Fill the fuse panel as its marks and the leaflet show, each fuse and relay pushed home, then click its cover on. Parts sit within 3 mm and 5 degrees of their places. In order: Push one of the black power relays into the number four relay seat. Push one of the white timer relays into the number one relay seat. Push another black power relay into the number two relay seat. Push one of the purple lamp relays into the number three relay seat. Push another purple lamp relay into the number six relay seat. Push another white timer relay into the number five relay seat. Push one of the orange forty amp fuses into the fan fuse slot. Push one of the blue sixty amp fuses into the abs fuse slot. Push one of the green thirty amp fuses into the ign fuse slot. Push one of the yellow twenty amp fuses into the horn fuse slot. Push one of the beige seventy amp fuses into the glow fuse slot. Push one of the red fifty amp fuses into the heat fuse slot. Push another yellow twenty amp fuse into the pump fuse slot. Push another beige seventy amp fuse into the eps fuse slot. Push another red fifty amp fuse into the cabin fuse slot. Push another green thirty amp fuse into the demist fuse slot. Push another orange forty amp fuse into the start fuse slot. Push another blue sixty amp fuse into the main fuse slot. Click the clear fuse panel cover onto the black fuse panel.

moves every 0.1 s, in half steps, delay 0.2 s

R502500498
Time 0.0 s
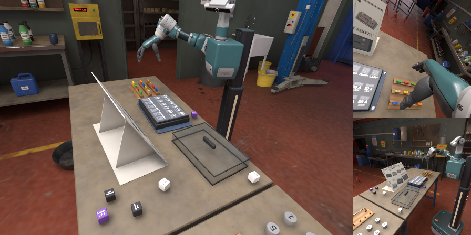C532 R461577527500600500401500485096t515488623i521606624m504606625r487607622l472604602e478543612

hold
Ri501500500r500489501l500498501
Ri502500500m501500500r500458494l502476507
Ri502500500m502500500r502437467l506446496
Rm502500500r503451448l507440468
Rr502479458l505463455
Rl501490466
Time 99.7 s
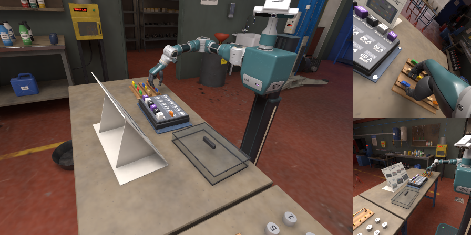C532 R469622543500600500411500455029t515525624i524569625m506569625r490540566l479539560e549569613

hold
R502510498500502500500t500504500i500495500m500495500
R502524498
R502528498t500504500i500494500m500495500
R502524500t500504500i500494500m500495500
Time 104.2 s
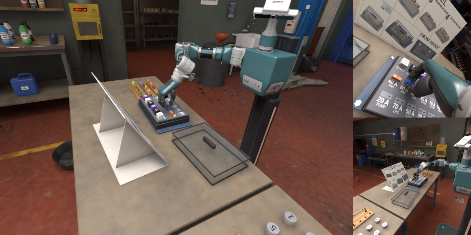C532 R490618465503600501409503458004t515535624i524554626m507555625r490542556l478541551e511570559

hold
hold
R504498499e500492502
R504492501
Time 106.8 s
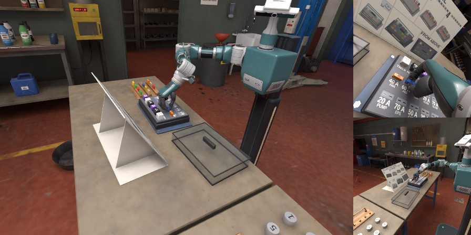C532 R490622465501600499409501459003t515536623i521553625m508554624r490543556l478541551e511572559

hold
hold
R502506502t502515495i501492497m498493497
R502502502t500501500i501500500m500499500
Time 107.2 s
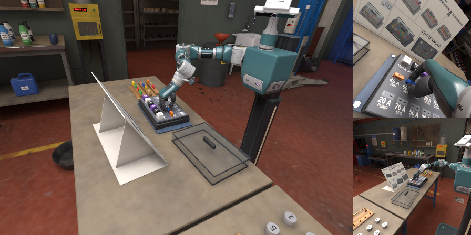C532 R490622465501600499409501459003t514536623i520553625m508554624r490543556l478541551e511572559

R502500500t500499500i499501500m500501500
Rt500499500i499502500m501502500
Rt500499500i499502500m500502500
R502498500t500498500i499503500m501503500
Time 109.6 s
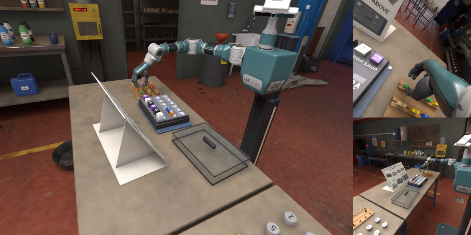C532 R445617529500600500410500456029t515525624i524569625m507569625r490540566l478539560e528570595

R502516502
hold
R504500497
hold
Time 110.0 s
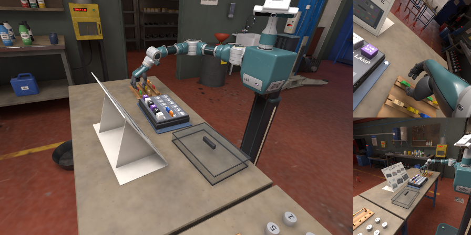C532 R444621531500600500410500456029t515525624i524569625m507569625r490540566l478539560e529571596

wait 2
R504512499500498500500t500504500i500495500m500496500e498496498
R506524499
R504528499t500504500i500494500m500495500
R504524499t500504500i500494500m500495500
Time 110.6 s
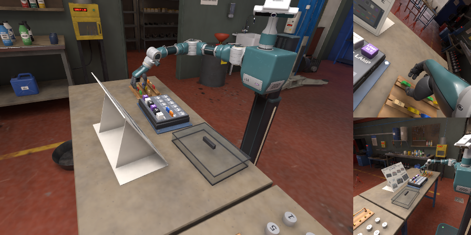C532 R444624531500600500411500455023t515527624i524565626m507566625r490540566l478539560e529571596

R504514497i500494500m500495500
Rt500503500i500494500m500495500
Rt500504500i500494500m500495500
Rt500504500i500494500m500495500
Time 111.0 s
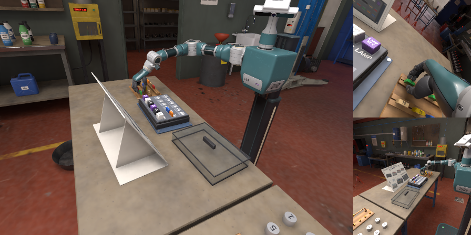C532 R444628531500600500411500455014t515531624i524559626m507561625r490540566l478539560e529572595

Rt500504500i500494499m500495500
Rt500499500i499499499m500495500
Rt500502500i499497499m500499500
R504496499t500508498i498495499m499498499r500500499l501500499
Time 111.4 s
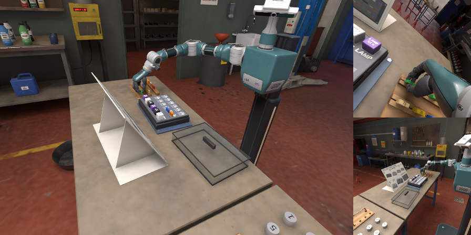C532 R444628531500600500411500455006t515533625i525554626m507555626r490540566l478539560e529572595

R504482499t501514496i498492498m499496497r500500497l501500497
R504464499t501516494i498491496m499494496
R507440493t501515495i498491496r500500497l501500497
R514424484t502515495i498490497m500493497r500500497
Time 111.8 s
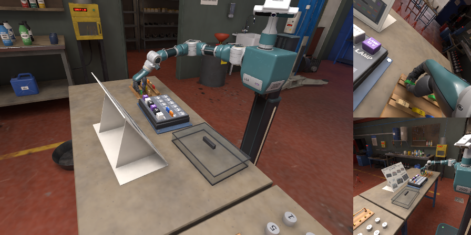C532 R444625531500600500411500455005t515534624i524554626m506555625r490540564l479539558e529571596

R532426457r500500497l500500498
R551442432r500500497l500500498
R563466418
R566486412m499492496r500501497l500501498
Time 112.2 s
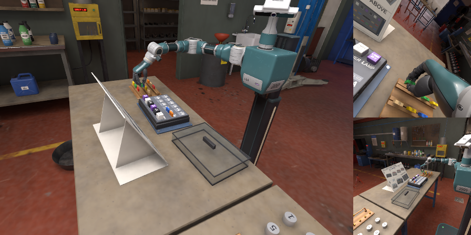C532 R449611524500600500411500455004t514535624i524553626m507555625r490540561l479539555e528568595

R568498409
R570500409
R570498409r499501498l500501498
R570498409
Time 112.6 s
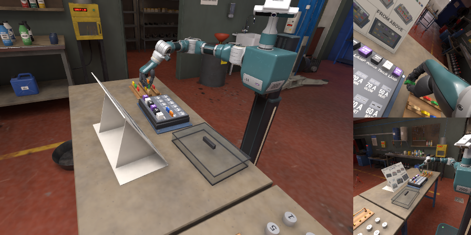C532 R463608505500600500411500455004t514535624i524553626m507555625r491541558l479540553e523568588

R570500409
R568502413r500502499
R560516425
R548530441498500500500e481486454
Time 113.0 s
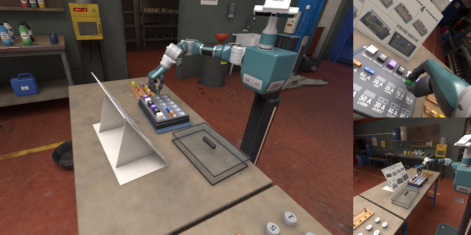C532 R477608486500600500411500455004t514535624i524553626m507555625r490541556l478541551e516569576

R527538466e490486475
R510532488
R504522499
hold
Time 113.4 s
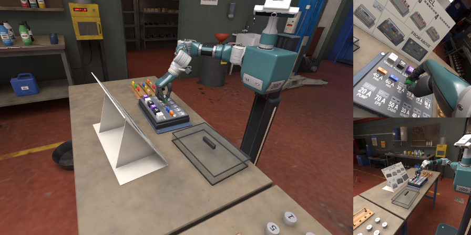C532 R485615475500600500410500455004t514535624i524553626m507555625r490543556l478541551e514568570

hold
hold
R502500498498504500500
R502502498496508501500
R502502498496510501500t504515495l500501500
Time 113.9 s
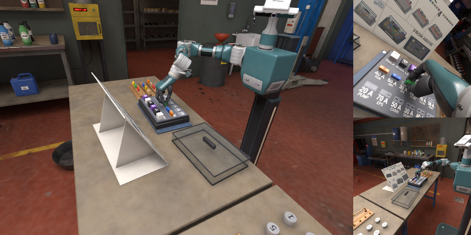C532 R485616475500600499410499456004t514535624i524553626m507555625r490543556l478541551e514569570

R502502498496510499500
R502502498496510499500
R502502500496508501500
R504504499
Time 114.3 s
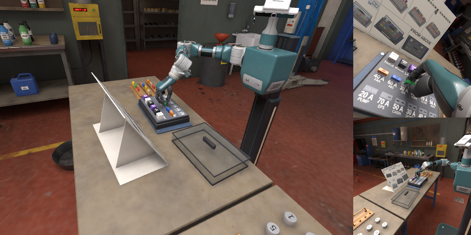C532 R485617474500600496407499462004t515535624i524553626m507555625r490543556l478542551e514570569

R502506500
R502508500
R502508500
R504508499
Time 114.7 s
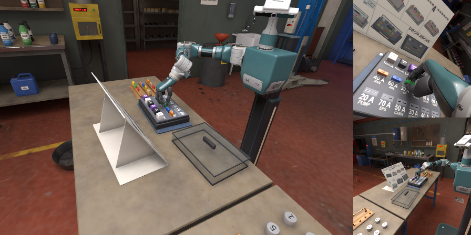C532 R485618474500600494406498465004t515535624i524553626m507555625r490543556l478542551e514571570

hold
hold
hold
R502512500t504522492i497487494m498488494r500500501
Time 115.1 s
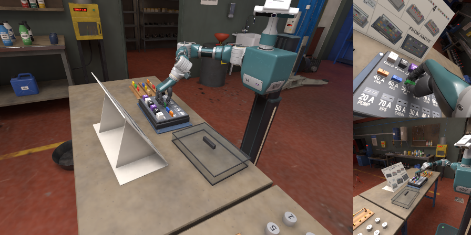C532 R485619474500600494406498465004t515535624i524553626m507555625r490543556l478542551e514571570

R502520500t505530487i495483492m498485492
R504526499
R504526499t505531486i493486493
R504526499r500500499
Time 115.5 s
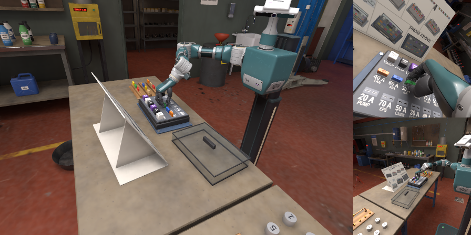C532 R485620474499600494406497465003t515534624i528551626m505553625r490543556l478542551e514572569

hold
R502516502i499484493
hold
Ri501483492
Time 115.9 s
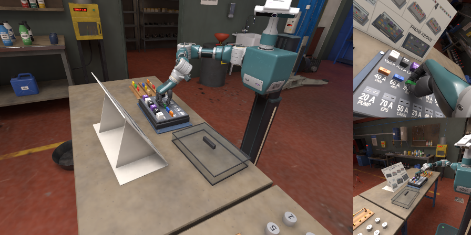C532 R485622474499600494407497464003t513535624i518552625m504554625r490543556l478542551e514573569

hold
R502514500t504524491i500484493m501489494
R504508499t500509497i494495498m501496498
R504502499t499501500i490502501m499501501
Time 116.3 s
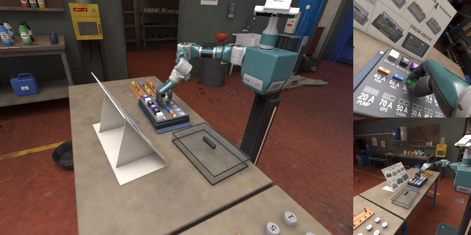C532 R485622475499600494407497465003t515534624i527551625m504553624r490543556l478542551e514573569

R504500499t499500499i491503500m499502500
Rt500499500i496502500m499502500
Rt500499500i498503500m500502500
R504496499t501496500i499509500m500506501r500498502l500499502
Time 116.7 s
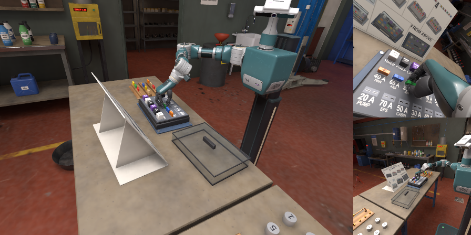C532 R485622474500600494406498465007t513532624i518553626m504555625r490543556l478542551e514573569

R504484499t501491500i502516501m501512501r500499504
R500468502t501493500i503512500m502511500r500497505l501498505
R492456517t501497500i504506499r500499506l501497504
R485454538i503501499l501499505e513476536
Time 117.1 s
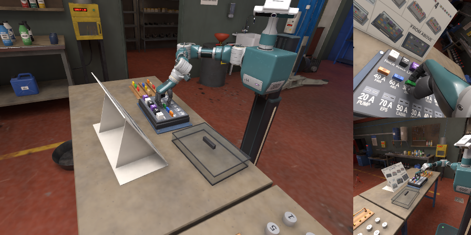C532 R485619475500600494406498465027t514525624i519568626m505566626r490541560l478541554e514571570

R473468565502498500500i503501500r500501503l500500504e522480557
R464486584502496500500r500500502l500500502
R459498591502496500500r500500502l500500501
R459500593502496500500
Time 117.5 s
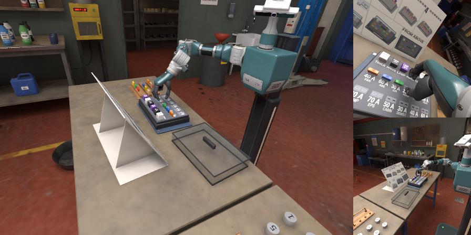C532 R480612485500600495407498464029t515525624i523569626m506569625r490541564l478539559e519568581

R459502593502496500500
R459502593502496502500
R459502593502496502500
R459502593502496500500
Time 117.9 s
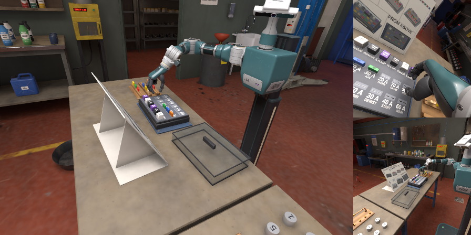C532 R470612506500600496408499461029t515525624i523569626m506569625r490541566l478539559e528569595

R457502593502496500500
R457502593504496501500e531494532
R459502593
R461504591502498502500
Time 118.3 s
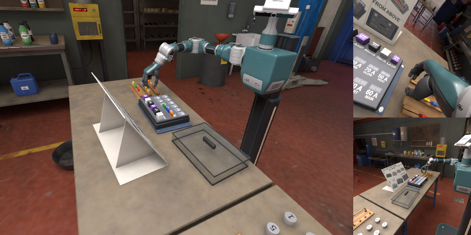C532 R461613527500600498409499458029t515525624i523569626m506569625r490541566l478539559e536568603

R465516580502496500500
R473526563
R485532538
R496528517
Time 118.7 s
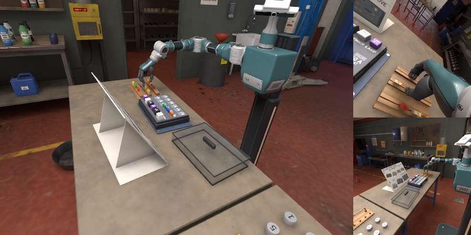C532 R452617547501600500411500455029t515525624i523569626m506569625r490541566l478539559e540569607

R500516502
R502504498
R504500497
hold
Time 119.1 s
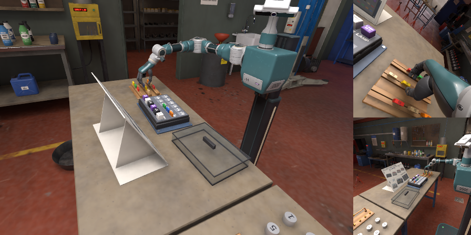C532 R450621549500600500410500455029t515525624i523569626m506569625r490541566l478539559e540569607

R504500499t500503500i501496500m501497500
R504512499t500505500i501494500m501495500
R504524499i500493499m500495500
R504528499t500504500i500493499m500495500
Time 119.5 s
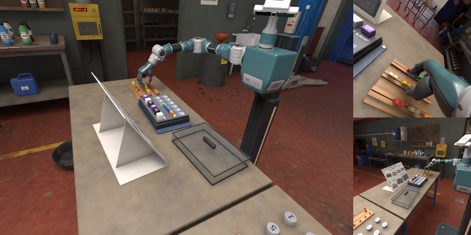C532 R451622549500600500410500455024t515527624i524566626m507566625r490541566l478539559e540569607

R502524500t500504500i500494500m500495500
R502514500t500504500m500495500
Rt500504500i500495500m500495500
Rt500504500i500494500m500495500
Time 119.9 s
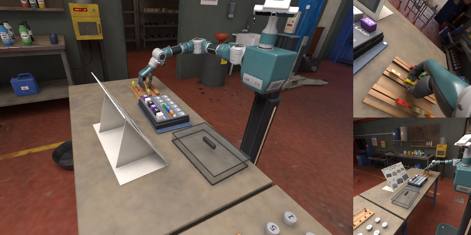C532 R451627549500600500410500455012t515532624i524558626m506560625r490541566l478539559e540570607

Rt500504500i500494500m500495500
Rt500499500i499500500m500494500
Rt500506498i498496498m500498498
Rt501512496i498494497m499497497r500500498l501500498
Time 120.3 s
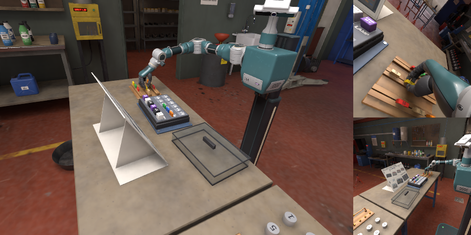C532 R451627549500600500410500455007t515533625i524555626m507555626r490541566l478539559e540570607

R504496499t502517494i498492497m499495496r500500497
R504484499t502515495l501500497
R504468497r500500497
R505448493t501513496i499491497r500500497l500500498
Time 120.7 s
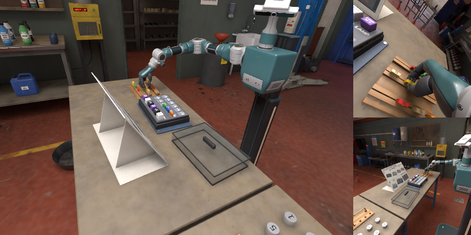C532 R451626549500600500410500456004t515536624i523555626m506555625r490540563l479539557e540570607

R508432487r500500497l500500498
R517428465
R530438439i498493497r500500497l500501498
R539460420
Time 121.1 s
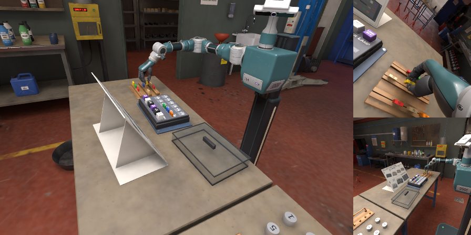C532 R452614546500600500410500456004t514535624i524554626m506555625r490540560l479539554e540568607

R544480411r500501498l500501498
R545494407
R545498407
R545498407r499501499l500501499
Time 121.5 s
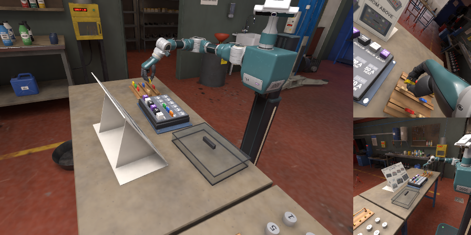C532 R461608527500600500410500456004t514535624i524554626m506555625r491541557l479541552e535568602

R547498406
R547500406
R545500409r500501499
R545500409
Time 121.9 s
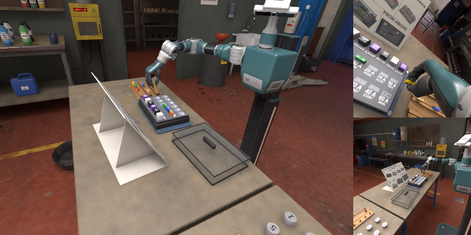C532 R470608507500600500410500456004t514535624i524554626m506555625r490542557l478542551e527570593

R544504411
R538518426
R528532445e479474465
R518536471e492474485
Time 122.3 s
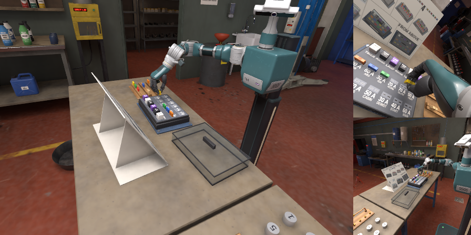C532 R479610488500600500410500456004t514535624i524554626m506555625r490543556l478542551e519572580

R507528493e497494496
R504520499
hold
hold
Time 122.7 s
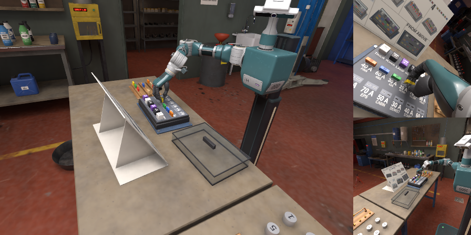C532 R480617485500600500410500456004t514535624i524554626m506555625r490543556l478542551e517569578

hold
R502500500500502500500
R500502498500506498500
R500502498499508496500
R502502498499506496500
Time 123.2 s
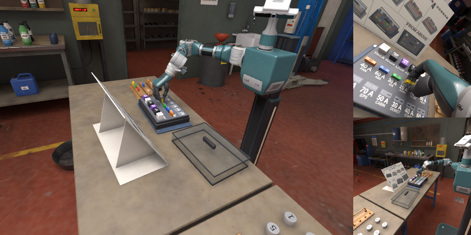C532 R480617484501600499409501458004t514535624i524554626m506555625r490543556l478542551e517569578

R502504500
R502506500
R502508500
R502508500
